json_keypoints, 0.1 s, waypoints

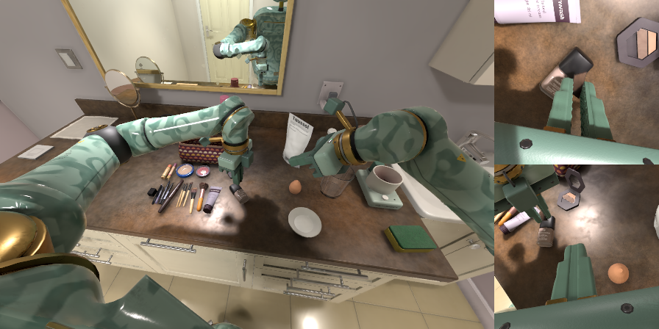R 507 82 176, 17 70 -69, 97 -23 0, 0. L 470 231 67, 0 -1 -100, 100 3 0, 10. Camera 170 39 470, 64 34 -69, 47 -88 0
{"right": {"points": [486.2, -2.2, 259.6, 496.8, 84.1, 176.3, 516.3, 79.4, 176.4]}, "left": {"points": [470.5, 231.9, 187.1, 485.4, 231.2, 67.1, 455.2, 230.2, 67.2]}}

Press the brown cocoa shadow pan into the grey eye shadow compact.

{"right": {"points": [486.5, -1.1, 259.7, 497.1, 85.3, 176.5, 516.5, 80.6, 176.5]}, "left": {"points": [482.7, 245.3, 186.0, 495.9, 248.7, 65.9, 469.6, 239.3, 66.0]}}
